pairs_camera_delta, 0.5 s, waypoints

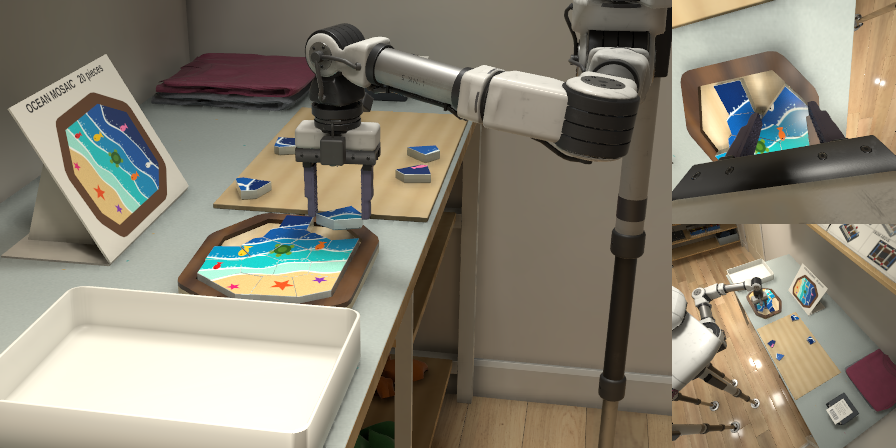R 5 -22 1571, 2 93 36, 98 5 -19, 65. Base. Camera 626, -2 -93 -37

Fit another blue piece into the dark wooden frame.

position x=-2 y=+7 z=-5 rotation rx=+0.0 ry=+1.4 rz=+0.6 grip=-6 | base forward=+0 left=+0 turn_left=+0.0
